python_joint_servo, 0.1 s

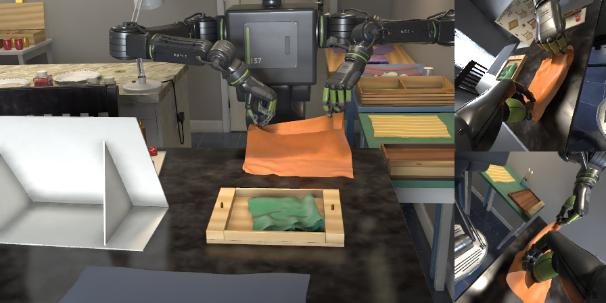R joints 95 36 -97 115 110 -51 -32, 348 -9 1004, 1 0 -100, -23 97 0, 0, tips 17 35 123, 24 46 124, 5 40 121, -10 43 56, -22 42 51. L joints 94 77 -88 141 76 -59 30, 353 193 1035, 2 -1 -100, -79 62 -2, 0, tips 17 -56 119, 24 -64 125, 4 -32 117, -10 -43 56, -22 -42 51. Torso joints 448. Base. Camera 1834 127 1482, -92 -15 -35, -14 99 -4
right.servo_j([1.657, 0.633, -1.692, 2.015, 1.914, -0.896, -0.551])
right.gripper.move(0.000)
right.move_thumb(0.017, 0.035, 0.123)
right.move_index(0.024, 0.046, 0.124)
right.move_middle(0.005, 0.040, 0.121)
right.move_ring(-0.010, 0.043, 0.056)
right.move_little(-0.022, 0.042, 0.051)
left.servo_j([1.641, 1.348, -1.543, 2.463, 1.332, -1.032, 0.531])
left.gripper.move(0.000)
left.move_thumb(0.017, -0.056, 0.119)
left.move_index(0.024, -0.064, 0.125)
left.move_middle(0.004, -0.032, 0.117)
left.move_ring(-0.010, -0.043, 0.056)
left.move_little(-0.022, -0.042, 0.051)
torso.move(0.448)
base.move(0.000, 0.000, 0.000)

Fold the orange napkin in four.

right.servo_j([1.656, 0.625, -1.690, 1.991, 1.883, -0.892, -0.580])
right.move_thumb(0.019, 0.062, 0.110)
right.move_index(0.018, 0.031, 0.117)
right.move_middle(0.004, 0.031, 0.115)
right.move_ring(-0.011, 0.042, 0.056)
right.move_little(-0.021, 0.041, 0.051)
left.servo_j([1.614, 1.311, -1.549, 2.447, 1.196, -1.031, 0.642])
left.move_thumb(0.019, -0.074, 0.108)
left.move_index(0.021, -0.050, 0.120)
left.move_middle(0.004, -0.032, 0.116)
left.move_ring(-0.010, -0.042, 0.056)
left.move_little(-0.021, -0.041, 0.051)
